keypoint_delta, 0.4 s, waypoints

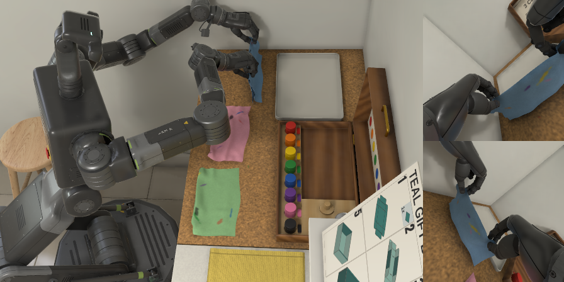R 21 1323 1388, 37 93 3, 80 -33 50, 0, tips 16 40 123, 24 55 125, 7 53 124, -10 43 56, -22 42 51. L 36 1324 1566, 41 91 4, -90 40 15, 0, tips 16 -42 125, 23 -58 125, 7 -54 127, -10 -43 56, -22 -42 51. Base. Camera 1433, -6 77 64, 100 8 0

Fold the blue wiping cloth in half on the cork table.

R469520504499501496506498501t501508498i499494498m499497499r500500500l501500501 L469521503500500500508496499t500487495i499503500m499509496r500499499l500500500 B500500500
